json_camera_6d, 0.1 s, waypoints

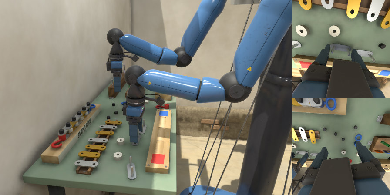R -135 -56 1018, -1 93 36, -11 -36 93, 94. L -38 136 813, 0 93 36, 17 -35 92, 70. Base. Camera 452, 1 -93 -36
{"right": {"position": [-0.135, -0.056, 1.018], "rotation": [-0.994, 0.036, -0.107, -0.113, -0.361, 0.926], "gripper": 0.094}, "left": {"position": [-0.038, 0.136, 0.813], "rotation": [-0.985, -0.067, 0.161, 0.174, -0.354, 0.919], "gripper": 0.070}, "base": [0.000, 0.000, 0.000]}

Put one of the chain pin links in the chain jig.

{"right": {"position": [-0.135, -0.056, 1.018], "rotation": [-0.994, 0.036, -0.107, -0.113, -0.361, 0.926], "gripper": 0.094}, "left": {"position": [-0.038, 0.136, 0.813], "rotation": [-0.986, -0.066, 0.150, 0.164, -0.356, 0.920], "gripper": 0.019}, "base": [0.000, 0.000, -0.001]}
